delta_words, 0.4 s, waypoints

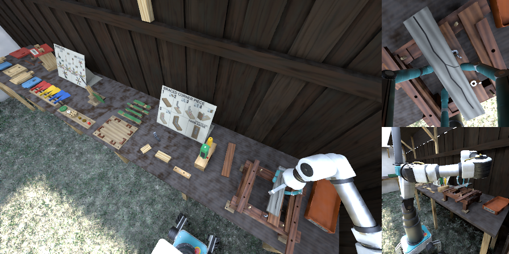R 420 801 187, -1 100 0, -1 0 -100, 59, tips 0 -34 199, 37 20 200, -29 15 199. Base. Camera 988, 0 82 57, 100 1 0

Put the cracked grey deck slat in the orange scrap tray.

R right 110 near 6 cw 3 close 12t500502500i490495499m503501500 B500500500
